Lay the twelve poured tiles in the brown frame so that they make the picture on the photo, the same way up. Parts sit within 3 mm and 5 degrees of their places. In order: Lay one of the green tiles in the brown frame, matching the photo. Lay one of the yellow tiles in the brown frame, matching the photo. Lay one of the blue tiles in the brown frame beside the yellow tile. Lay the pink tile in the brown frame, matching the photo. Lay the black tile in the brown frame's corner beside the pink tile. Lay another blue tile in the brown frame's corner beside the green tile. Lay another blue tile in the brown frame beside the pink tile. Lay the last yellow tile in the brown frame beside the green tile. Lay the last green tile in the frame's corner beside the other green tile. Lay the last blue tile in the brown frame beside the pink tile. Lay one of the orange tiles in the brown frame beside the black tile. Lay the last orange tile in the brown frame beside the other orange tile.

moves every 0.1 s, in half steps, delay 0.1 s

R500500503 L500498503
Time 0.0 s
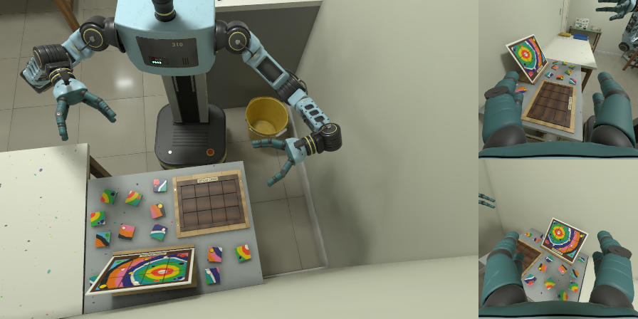C568 R406690346553521418421478443112t519434631i519566631m481566631r481434631e333736416 L531719333408523468465491593112t519566631i519434631m481434631r481566631e561740417

R500494503 L500494503
R500480503e500480500 L500480503e499482498
R498460501e500462500 L498462501e499462498
R497444503e500446500 L497444503e499446498
R498438504e500440497 L497438503e500442497
R498440504e500442497 L500438503e500442497
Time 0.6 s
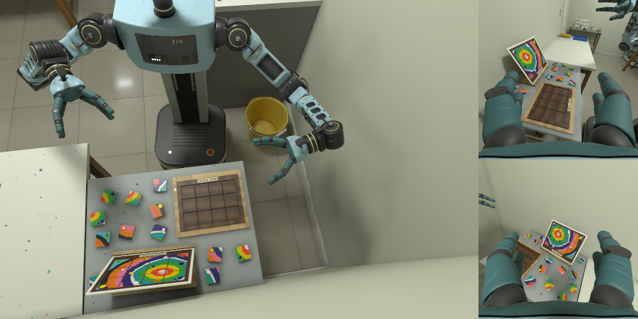C568 R406684346553521418421478443112t519434631i519566631m481566631r481434631e333730416 L531714333408523468465491593112t519566631i519434631m481434631r481566631e561735417

R498452501e501452502 L500450503e500448500
R498470501e501470504 L500468503e498464501
hold
R500496503
hold
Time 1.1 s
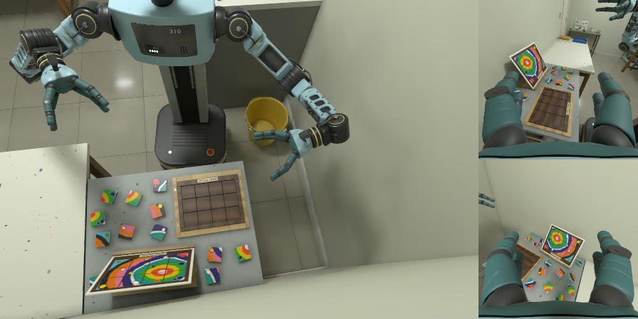C568 R406675346553521418421478443112t519434631i519566631m481566631r481434631e333721416 L531705333408523468465491593112t519566631i519434631m481434631r481566631e561725417

hold
B500500501
B501499507
B501498516
B502496527
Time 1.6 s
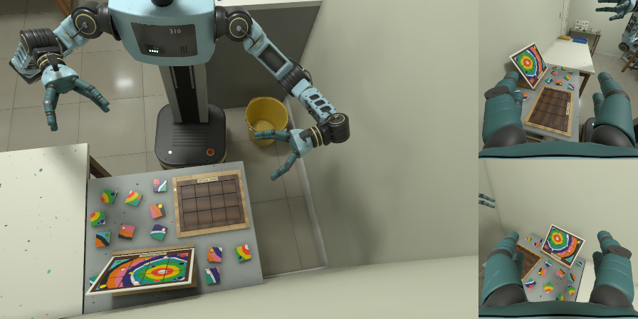C568 R407675346553521418421478443112t519434631i519566631m481566631r481434631e333721415 L531704334409523467464491593112t519566631i519434631m481434631r481566631e561725417

B503495538
B505494548
B505493556
B506492563
B506491569
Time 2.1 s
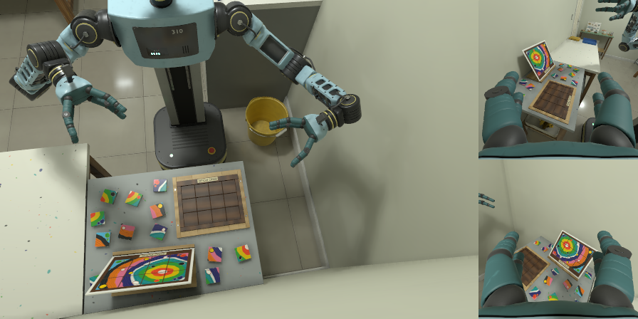C568 R422675339565521427430478432112t519434631i519566631m481566631r481434631e339721397 L547705345414523454451491587112t519566631i519434631m481434631r481566631e564725432

B507491575
B507490579
B507490581
B507490581
B508490581
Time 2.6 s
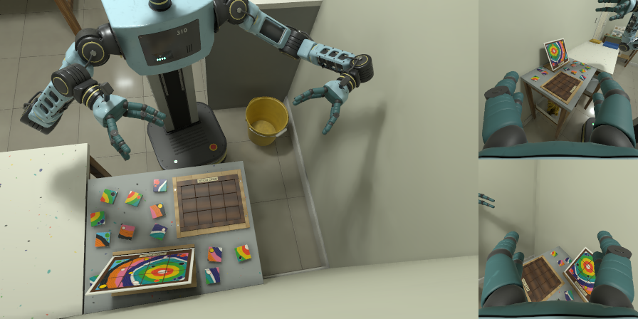C568 R452675332582521448452478415112t519434631i519566631m481566631r481434631e356721365 L570705373430523432429491570112t519566631i519434631m481434631r481566631e562725461

B508490580
B507490577
B506491572
B506492565
B505493558
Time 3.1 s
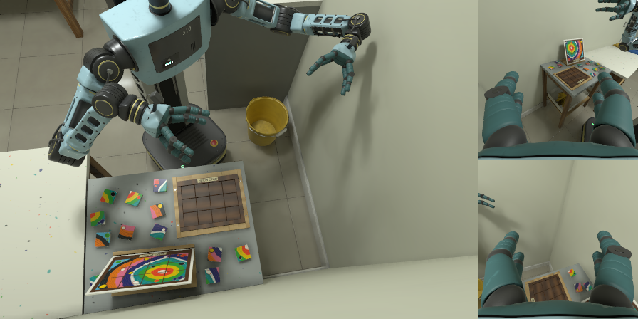C568 R484675334594521473478478405112t519434631i519566631m481566631r481434631e383721338 L586705406453523415412491547112t519566631i519434631m481434631r481566631e553725489

B504493550
B504494541
B503496531
B502498521
B501499511
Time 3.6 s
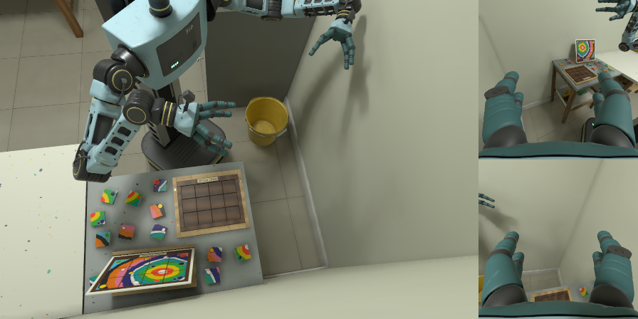C568 R503675340597521491495478403112t519434631i519566631m481566631r481434631e403721326 L590705429469523408405491530112t519566631i519434631m481434631r481566631e543725506

hold
hold
hold
hold
hold
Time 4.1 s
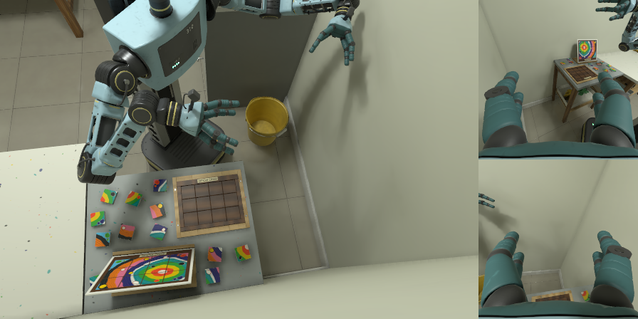C568 R504675341597521492497478402112t519434631i519566631m481566631r481434631e404721325 L590704431470523408405491529112t519566631i519434631m481434631r481566631e542725506

hold
R498500507502498499500
R502500517507492499500e500502500
R505500533516484497500e500502500
R508496549524474495500e498504501
R507492563535466491500e498508504
R505486575545458488500e501510507
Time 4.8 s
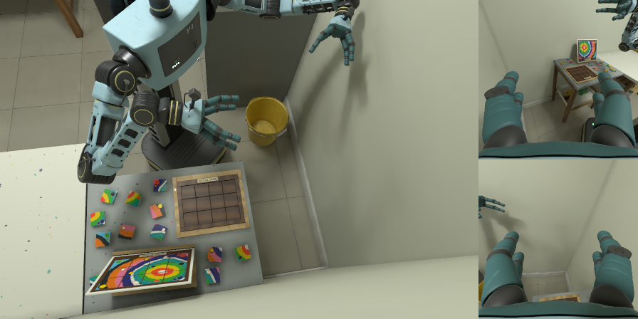C568 R505675347598520504506488401112t519434631i519566631m481566631r481434631e404721326 L590704431470523408405491529112t519566631i519434631m481434631r481566631e542725506

R500476585556454485500e500512506
R494462587569448485500e500512506
R486446581583446483500e498514507
R479428564599446483500e498516510
R473412536613448484500e499520511
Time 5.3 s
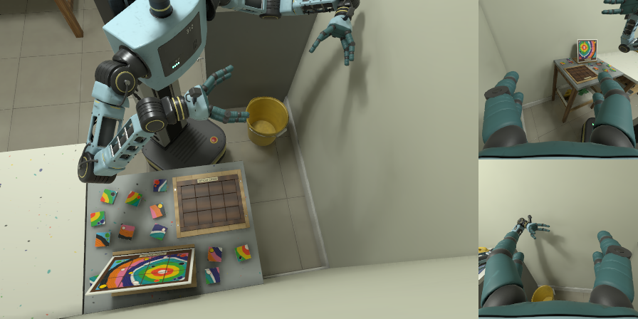C568 R505668365591498542541531414112t519434631i519566631m481566631r481434631e403724327 L590705431470523408405491529112t519566631i519434631m481434631r481566631e542725506

R476404500629452486500e501520513
R483406453642458490500e501522513
R498424403655466498500e499524514
R518458357667476509500
R541510321674484521500e499526517
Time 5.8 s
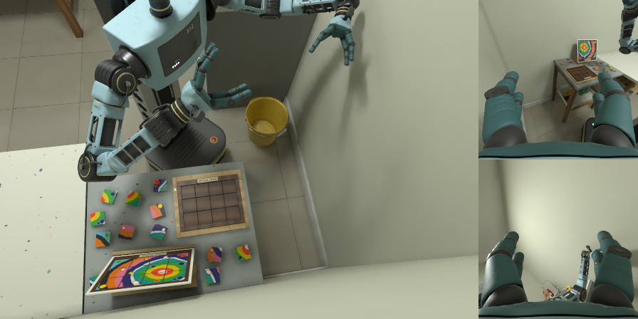C568 R501649362575450544562576481112t519434631i519566631m481566631r481434631e403726329 L590705431470523408405491529112t519566631i519434631m481434631r481566631e542725506

R560574304679492535500e497526518
R576650310681498549500e497524518
R579726338681502565500e494522518
R564788388680504579500e493522519
R526822438685506588500e491526523
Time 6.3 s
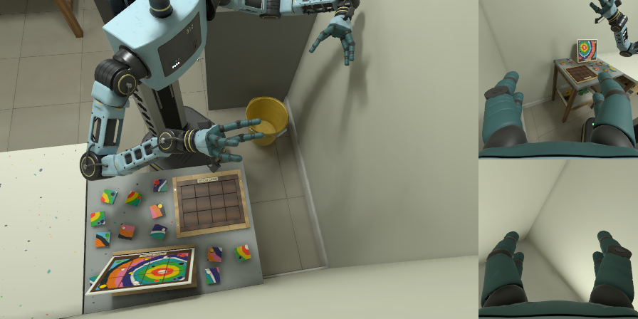C568 R514667322588458477543546578112t519434631i519566631m481566631r481434631e402731332 L590704431470523408405491529112t519566631i519434631m481434631r481566631e542725506

R463810463702516576500e486538539
R395754462712540552500e478552557
R342690455708568529500e472558575
R312644457690584515500e469558586
R300620465667590506500e464552595
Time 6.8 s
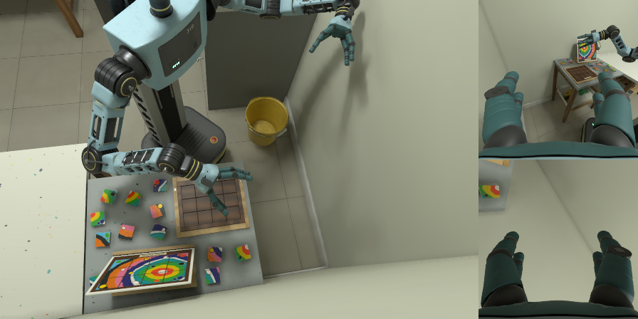C568 R505728309582549471556441558112t519434631i519566631m481566631r481434631e397741343 L590705431470523408405491529112t519566631i519434631m481434631r481566631e542725506

R294604470642592501500
R290594476619592500500
R284586486602590499500
R282578502588588498500
R286568519578584498500e454498609
